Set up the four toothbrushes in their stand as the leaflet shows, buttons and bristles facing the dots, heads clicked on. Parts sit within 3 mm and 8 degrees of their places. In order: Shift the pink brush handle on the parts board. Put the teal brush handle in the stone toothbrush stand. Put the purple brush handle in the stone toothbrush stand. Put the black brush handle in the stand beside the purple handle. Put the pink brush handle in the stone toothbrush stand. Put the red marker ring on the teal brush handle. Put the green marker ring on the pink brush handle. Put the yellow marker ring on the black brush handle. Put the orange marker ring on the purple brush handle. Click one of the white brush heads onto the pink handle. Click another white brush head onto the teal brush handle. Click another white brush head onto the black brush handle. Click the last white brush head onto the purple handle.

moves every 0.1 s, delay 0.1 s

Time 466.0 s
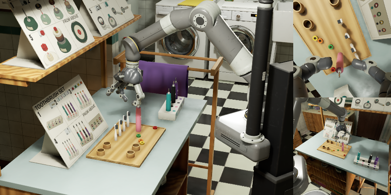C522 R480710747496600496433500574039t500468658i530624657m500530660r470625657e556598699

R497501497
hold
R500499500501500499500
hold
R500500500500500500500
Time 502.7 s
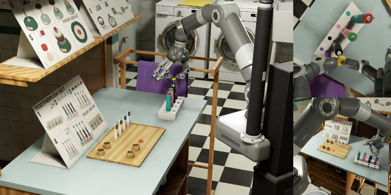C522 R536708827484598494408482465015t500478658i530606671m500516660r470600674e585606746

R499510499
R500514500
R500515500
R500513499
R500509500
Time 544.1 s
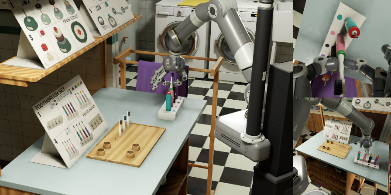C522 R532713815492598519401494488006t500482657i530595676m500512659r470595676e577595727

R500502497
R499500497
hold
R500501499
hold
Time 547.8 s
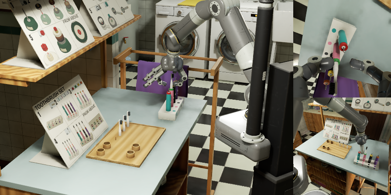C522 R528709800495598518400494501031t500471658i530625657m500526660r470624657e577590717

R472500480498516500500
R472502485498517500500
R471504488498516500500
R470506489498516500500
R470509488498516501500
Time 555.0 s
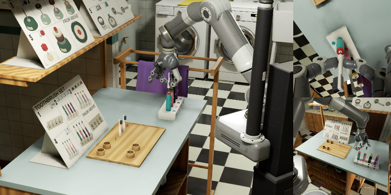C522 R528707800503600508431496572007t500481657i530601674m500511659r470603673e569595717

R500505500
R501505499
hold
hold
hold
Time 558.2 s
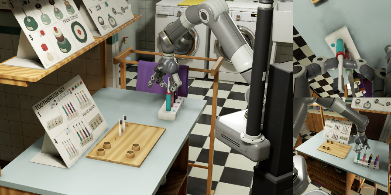C522 R528713800502600508430496571007t500481657i530601674m500511659r470603673e568596718

R500495500
hold
hold
hold
R500502500e496501498
R500505500
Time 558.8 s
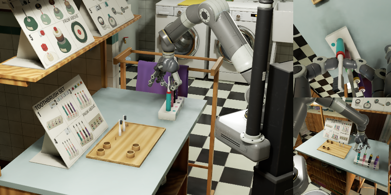C522 R528712800502600508430496571006t500481657i530601674m500511659r470603673e568596718

hold
hold
hold
Rt500504498m500493496r500503498
Rt500499500m500499500r500501500
Rt500498500m500501500
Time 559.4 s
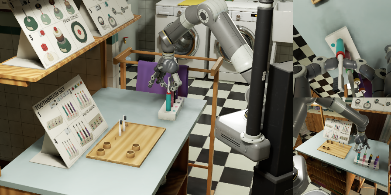C522 R528713800502600508430496571007t500481657i530601674m500511660r470602674e567596718

Rt500497500m500503500
Rt500496500m500504500
Rt500492500i500507496m500511500r500506496
Rt500491501i500513491m500513500r500513491
Rt500496500i500517488m500510500r500516488
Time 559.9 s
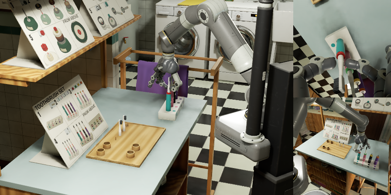C522 R528713800502600508430496571025t500473657i530607671m500521660r470608670e567596718

Ri500515488r500512491
Ri500511491r500509492
Rt500500501i500507494r500506495
Rt500500501r500504496
R497501497500501501500
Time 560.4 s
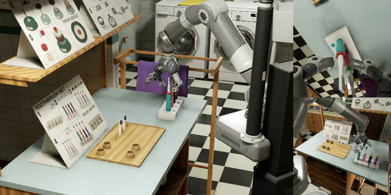C522 R528713800502600508430496571031t500472658i530623658m500526660r470623658e567596718

R492503492500502501500i500501499r500501499
R483506485500503501500
R474509478500505502500
R468511472500507504500i500501500
R465512468500508504500
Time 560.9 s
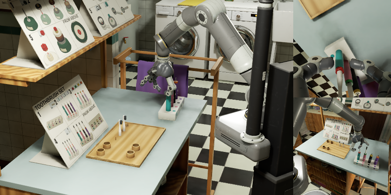C522 R517717791499600508436493577031t500472658i530625657m500526660r470625657e563597714

R464512468500508504500
R463513468500507504500
R464513467500507504500
R464512467500507504500
R465512469500507504500e484508481
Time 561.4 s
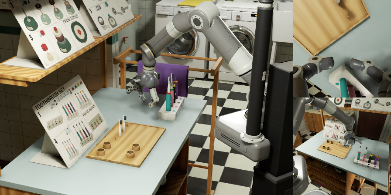C522 R495724771493599509451489586031t500472658i530625657m500526660r470625657e556600705

R467512471501507504500e484509481
R472509476501506503500
R482506483500504502500
R491503491500502502500
R497501497
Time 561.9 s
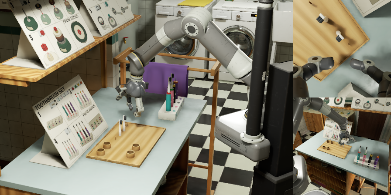C522 R484728762490599511459486590031t500472658i530625657m500526660r470625657e550604698

hold
R500500500
hold
R499503499t500501500m500499500
R495508498t500504498i500498502m500494498r500496503
R490515496t500501500i500499500m500498500r500500501
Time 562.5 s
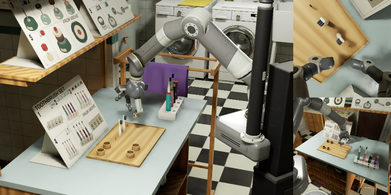C522 R482730761489599510458486590029t500473658i530625657m500525659r470624658e549605698

R486522495t500504499i500497502m500494498r500496503
R484527494t500500501i500501499m500499500r500502498
R483528493t500503499i500501499m500494498r500498502
R486523493t500501500i500505495m500500501r500503498
R490515495i500505496m500503502
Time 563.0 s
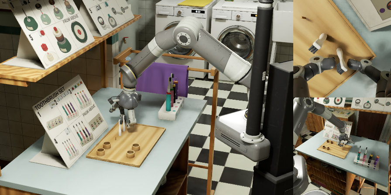C522 R474744758490599510458487590020t500475657i530619662m500519658r470623659e540615699

R495508498t500499501m500504502r500502498
R498503499
Ri500504496
hold
Ri500503497
Rt500506500i500503497m500495500
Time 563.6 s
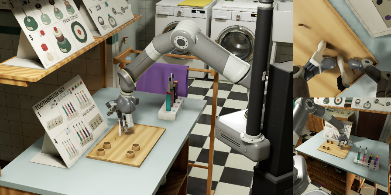C522 R473746757489599510458486590025t500475658i530621660m500523660r470624657e539616699

hold
Rm500495500
Rt500504500m500495500
Rt500503500m500495500
Rt500498500m500495500
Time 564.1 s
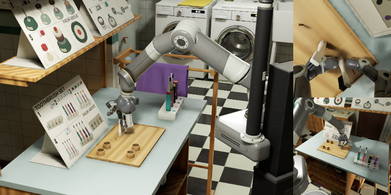C522 R473746757489599510458486590011t500481658i530621660m500515660r470624657e539616699

R500500501m500495500
Rt500501499m500498499
Rt500506497i500501499m500495496r500496504
Rt500510496i500497503m500491494r500493506
R500498500i500493505r500493506
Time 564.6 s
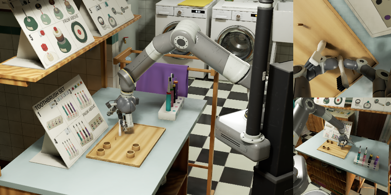C522 R473746757489599510458486590008t500481658i530619662m500512659r470622660e539617699

R500494500t500509496i500492506m500489495r500492506
R500490501i500492506m500488494r500492506
R500487501t500509495i500492505r500492506
R502485504i500493504r500492505
R504483509r500492505
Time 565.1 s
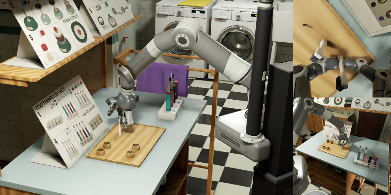C522 R473740757489599510458486590007t500482658i530606671m500512659r470610669e541614698

R509480518i500494503r500492505
R513474527500499500500i500493504r500492505
R517469534
R519469537i500495503
R520470538
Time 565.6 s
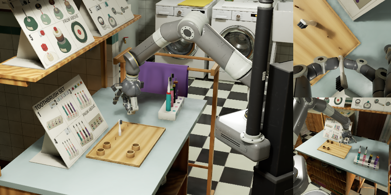C522 R480726773489599511458486589007t500482658i530599675m500512659r470600675e548607705

R520470538500499500500e512493515
R523471538
R526472537
R528473536500499499500
R530475535
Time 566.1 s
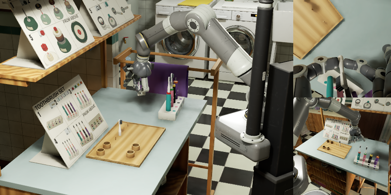C522 R494710793489599511456486589007t500482658i530597676m500512659r470599675e556603713

R532476534
R534477534500499500500
R535478533
R536479532499499500500
R537481531
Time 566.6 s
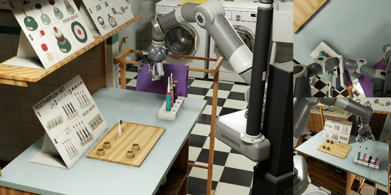C522 R513697812489599510454486588007t500482658i530597676m500512659r470599675e566599722

R539483531500499500500
R539488531e512500514
R539498529500499500500e509503515
R531512522e507505514
R521527512
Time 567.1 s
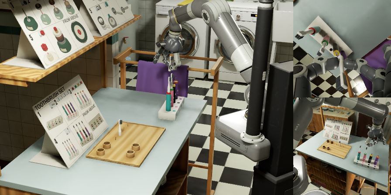C522 R534694827488599509453486587007t500482658i530597676m500512659r470599675e573600731

R511532502
R502526497501499499500
R499515497
R499506498
hold
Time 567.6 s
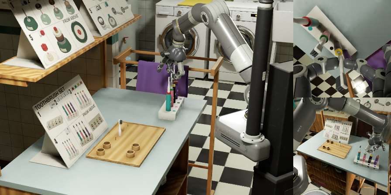C522 R536706827489599510452486587007t500482658i530597676m500512659r470599675e572602733

hold
R500500500499499499500
R500502500498497498500
R500504500498497498500
R500505500499498498500
R500505500
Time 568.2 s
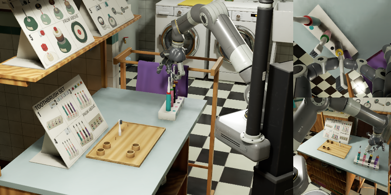C522 R536707827492599507448490585007t500482658i530597676m500512659r470599675e571604734

R500506499
R500505500
hold
hold
R500505500
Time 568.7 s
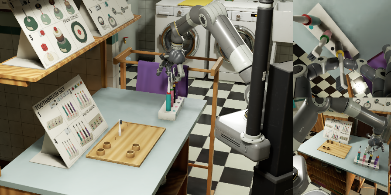C522 R536709827492599507448489585007t500482658i530597676m500512659r470599675e570604735

R500510500
R500512500
R500511500
R500512499
R500513499
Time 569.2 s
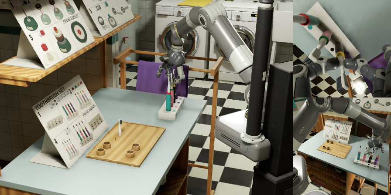C522 R536713827492599508448489585007t500482657i530597676m500513658r470599675e570605736

hold
hold
R500505500
R500502500
R500498500
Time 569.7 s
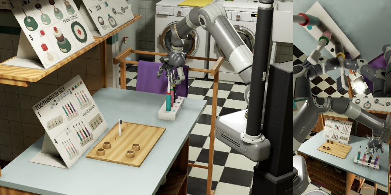C522 R536713827492599507448489585007t500482657i530597676m500513658r470599675e570606736

R500495500
R500495500
hold
hold
hold
R500502500
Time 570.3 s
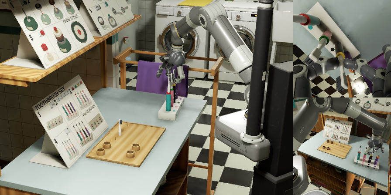C522 R536711827492599507448490585007t500482658i530597676m500512659r470599675e570605735

R500505500
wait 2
Rt500507496i500500499m500491496
Rt500502499i500500499m500497499
R500501500t500499500i500501500m500501500
Rt500498500i500501500m500502500
Rt500496500m500503500
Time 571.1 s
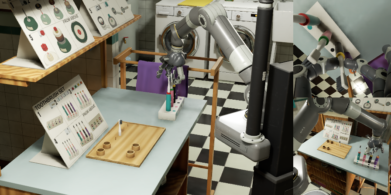C522 R536712827492599507448490585009t500481658i530598675m500514659r470599675e570605736

Rt500495500m500504500
Rt500489500i500513492m500512500r500512492
Rt500493500i500520488r500515491
R500500500i500520487m500507501r500516490
Ri500514490r500514490
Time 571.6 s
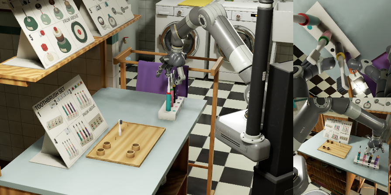C522 R536713827492599507448490585029t500472658i530612667m500525659r470612668e570606736

Rr500508494
Ri500505496r500505495
R501499500i500505496r500505496
R506495502
R514488505500501500500
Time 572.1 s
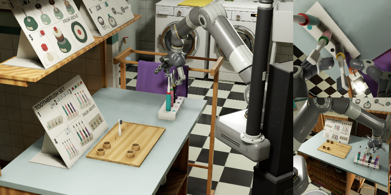C522 R536712827492599507448490585031t500471657i530623659m500526660r470623659e570605736

R523478506500502500500i500502498
R527470504500503500500
R521468495500507500500
R511469484500510499500i500503497
R495474471500513499500
